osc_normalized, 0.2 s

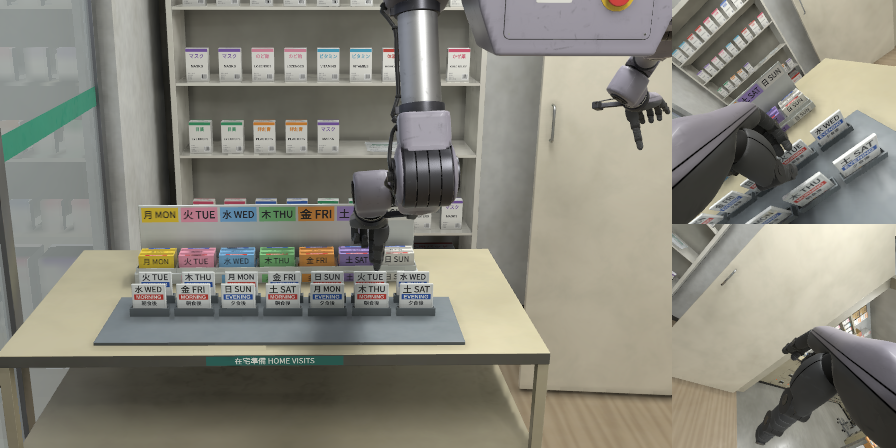R 767 -442 307, 25 -39 -89, 82 -40 41, 96, tips 15 -12 123, 26 105 124, 5 106 125, -16 106 122, -40 102 103. L 333 250 121, 11 0 -99, -99 6 -11, 19, tips 15 -30 124, 22 -64 125, 5 -64 125, -11 -40 66, -27 -38 59. Base. Camera -1276 353 700, 95 -1 -30, -1 -100 0

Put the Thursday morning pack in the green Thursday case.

[0.000, 0.000, 0.000, 0.000, 0.000, 0.000, -1.00, 0.000, 0.000, 0.000, 0.000, 0.000, 0.000, 0.000, 0.000, 0.000, 0.000, 0.000, 0.000, 0.000, 0.000, 0.000, 0.000, 0.000, 0.000, 0.000, 0.000, 0.000, 0.60, 0.000, 0.000, 0.000, 0.000, 0.000, 0.000, 0.000, 0.000, 0.000, 0.000, 0.000, 0.000, 0.000, 0.000, 0.000, -0.154, 0.075, 0.000]
